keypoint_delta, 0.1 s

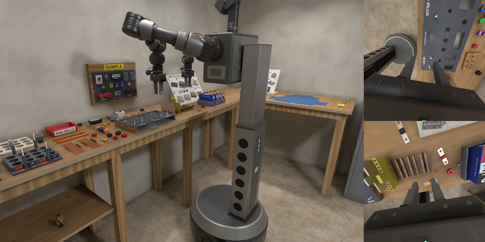R 49 268 1824, 1 100 0, 66 -1 75, 32. L -151 249 1394, 0 100 0, -65 0 76, 46. Base. Camera 1321, 0 30 95, 100 0 0

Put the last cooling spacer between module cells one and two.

R449499452500500500499500500 L501500500499499500499499500 B500500500
